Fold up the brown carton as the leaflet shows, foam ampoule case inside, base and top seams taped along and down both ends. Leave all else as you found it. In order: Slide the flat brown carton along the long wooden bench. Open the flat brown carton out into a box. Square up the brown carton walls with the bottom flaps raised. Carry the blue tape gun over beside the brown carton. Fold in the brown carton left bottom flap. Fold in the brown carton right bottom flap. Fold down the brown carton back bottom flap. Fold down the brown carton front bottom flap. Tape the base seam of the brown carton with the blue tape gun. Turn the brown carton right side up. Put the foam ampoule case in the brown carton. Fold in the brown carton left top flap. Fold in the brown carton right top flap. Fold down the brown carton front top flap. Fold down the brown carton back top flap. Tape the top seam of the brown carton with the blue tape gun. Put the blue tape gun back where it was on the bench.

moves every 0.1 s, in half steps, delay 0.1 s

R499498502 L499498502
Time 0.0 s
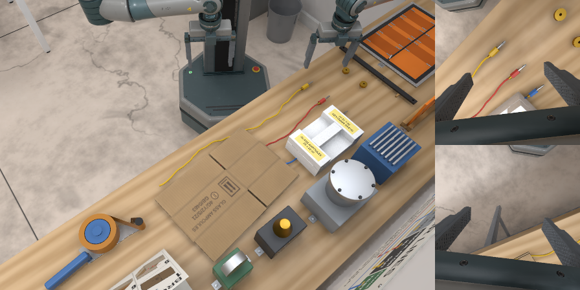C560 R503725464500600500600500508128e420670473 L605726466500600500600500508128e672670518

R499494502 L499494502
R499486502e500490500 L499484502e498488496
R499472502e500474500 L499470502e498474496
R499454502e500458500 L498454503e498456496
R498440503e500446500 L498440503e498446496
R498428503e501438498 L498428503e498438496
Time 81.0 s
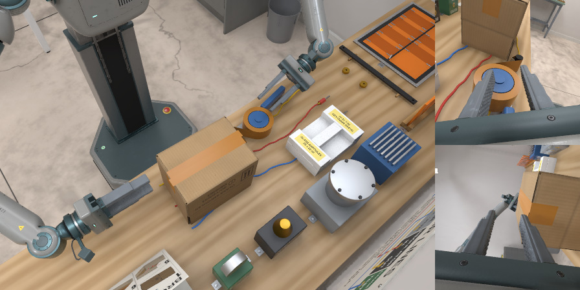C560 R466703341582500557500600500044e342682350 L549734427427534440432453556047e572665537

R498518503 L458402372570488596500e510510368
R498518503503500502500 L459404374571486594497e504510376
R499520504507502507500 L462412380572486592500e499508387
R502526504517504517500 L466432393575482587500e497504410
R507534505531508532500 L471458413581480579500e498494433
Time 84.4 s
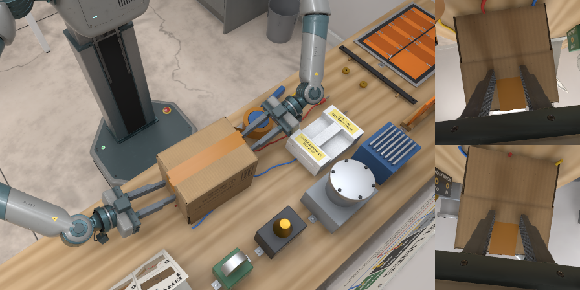C560 R476732349577533554443500582044e353670341 L529732385422532446557500418044e574654487

R516474519488500489500 L481474489487500491500
R515454518475498480500 L481454492473500483500
R515442518465498470500 L481442492460500477500
R515442518457498464500 L479440492451502473500
R515448518453496459500 L480448493445502471500
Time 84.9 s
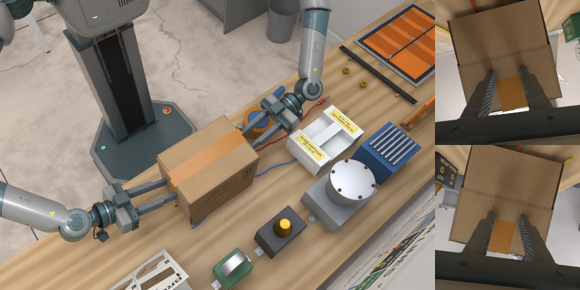C560 R476727348580532550444513582044e349669342 L528727385425532443557487419044e576653491

R516456516452494457500 L480454491443504470500
R517462514452492454500 L480462491440504470500
R517470514453492452500 L480466491440506470500e493548527
R517474517453490452500 L480474491439508472500
R516480516453488452500 L480476491439510472500
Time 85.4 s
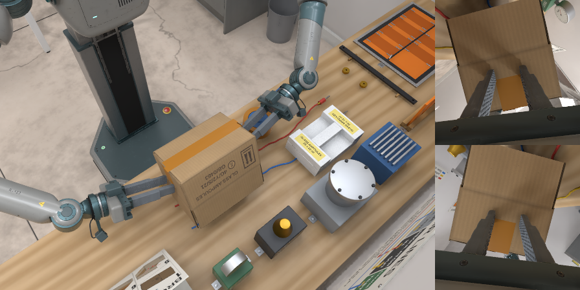C560 R477719348587524543452554569044e342673346 L528719385430524433548446431044e576658503

R517484514455486453500 L478484489439512472500
R517488514455484453500 L478486489442512471500
R518492515453482455500 L478490489442514471500
R517494517453480455500 L478492489443516470500
R517496517452478457500 L477494491443518470500
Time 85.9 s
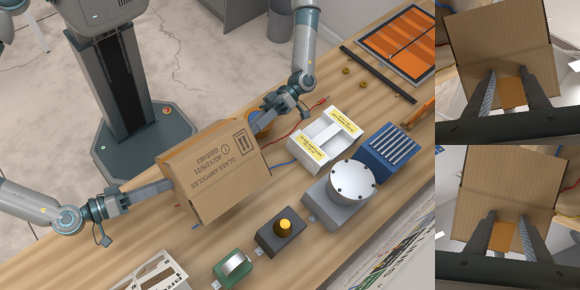C560 R477716348589510545469585543044e343684350 L528717384429510431530415457044e574669506

R517498514452478457500 L477496491444520468500
R517500514451478458500 L478498489445520466500e482534453
R517500514450478460500 L478500489447520465500
R517502514449478462500 L480500491448520463500
R515502513448476463500 L480502491449520462500
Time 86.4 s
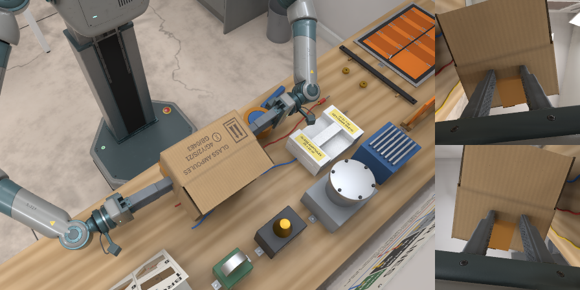C560 R478716347583501556493599509044e352692352 L528716384422501438506401490044e570677501

R515504513447478465500 L480504493450520460500
R515506513445478466500 L480504493451520458500
R512508514445478466500 L480506493452520457500
R512510514444478468500 L481506492453518455500
R514512512443478470500 L481510492455518453500e497490463
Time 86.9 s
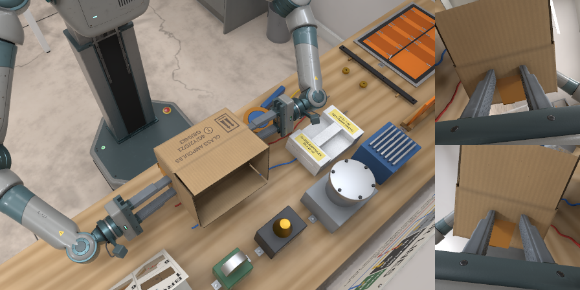C560 R478718347575503566519595474044e361694351 L528718384415503447481405525044e568680496

R514514512442480471500e544488487 L481512492456516452500
R514520512442482471500e534488490 L481518492456514452500
R514524512440484470500 L481524492456512452500
R512532514440486470500 L481530492456510452500
R515540513440490470500 L481538492457508450500
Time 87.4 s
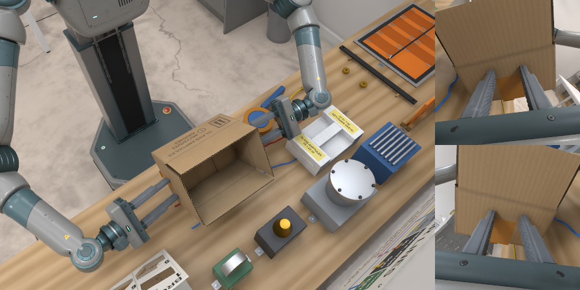C560 R478721346568515571542572445044e367693349 L528721384413515452457428555044e568678493

R515548513441492469500 L480546493454506451500
R515556513443494467500 L481554492454506451500
R514564515443494467500 L481562492453504452500
R514570515445496466500 L481566492453502455500
R514568515450498467500 L480566491457502460500
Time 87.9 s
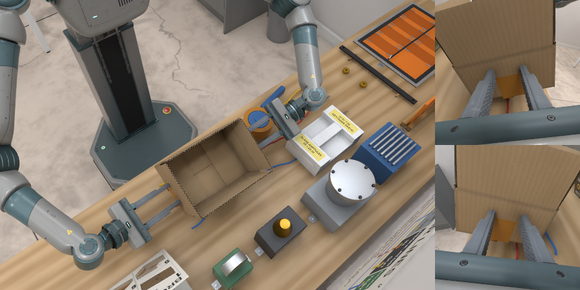C560 R479731345569528567557535426044e365695351 L529731384419528449442466574044e568680496

R514562515456500472500 L480560491463502466500
R513552516469500478500 L480550491471502475500
R514542515479500485500 L479540492480500483500
L479526492
R516514516
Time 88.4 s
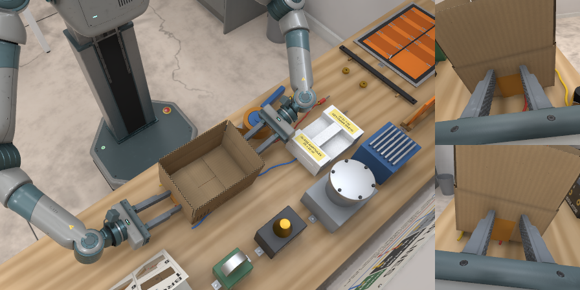C560 R478743345574533559562503421044e363700356 L529743384425533442438497579044e565687500

hold
hold
R513500516
hold
R511498515 L481496492
R503492507 L492490501
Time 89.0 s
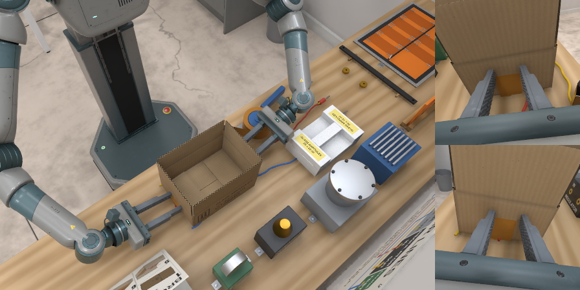C560 R479745345574533558562500421044e363701356 L529745384426533441438500578044e564689501

R491482499 L503482510
R481466489502502501500 L517464517500502500500e515474506
R471450482501506506500 L533450523502500497503
R468434480501514513500 L551442529507500490500
R470428484503524524500 L561442528514500483504
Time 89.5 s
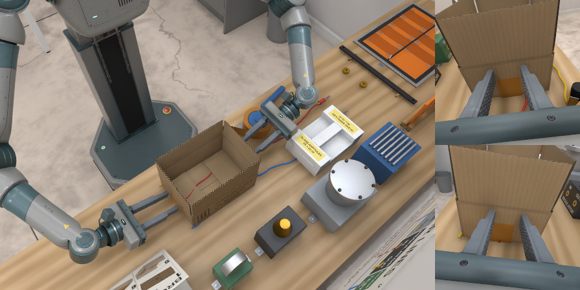C560 R476740343575534557560501420044e360699355 L532740386426534442438500579047e566685503

R475434490505538535500 L578456528521500473500
R477446494507548546503e417406468 L589470526527500465503
R480456498508554552500e433390463 L595484525529500462500
R480464498508554552500 L595492525530500460500
R478468499509554550500 L592496526531500463504
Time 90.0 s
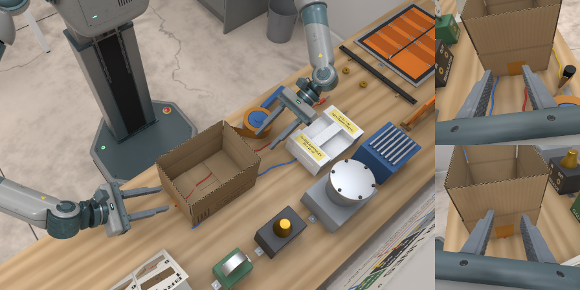C560 R472729341575554537533517407047e344684350 L548733391435556449438500579052e574669505

R477470501507552549500 L590496525531500463500
R477470501508554552500 L593496524529500462503
R474468502508556555500 L598494525532500459500
R471466499507562559500 L605494528534500455504
R468462500508566562500 L611494530538500453500e501430447
